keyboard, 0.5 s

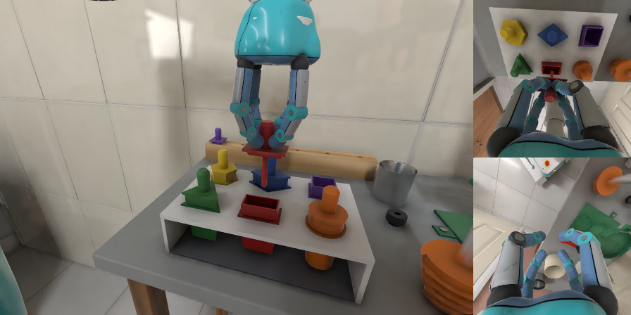R 360 17 22, 0 100 1, 57 -1 82, 32, tips 0 -23 123, 23 0 123, 0 23 123, -23 0 123. L 37 73 241, -3 100 -1, 86 3 50, 10, tips 0 9 123, 11 0 123, 0 -14 123, -12 0 122. Base. Head 44 23. Camera 245, 0 39 92, 100 0 0

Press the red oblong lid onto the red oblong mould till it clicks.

L> f5 s4 q2 x10 index 0 -1 -1 middle -1 0 -1 ring 0 -1 -1
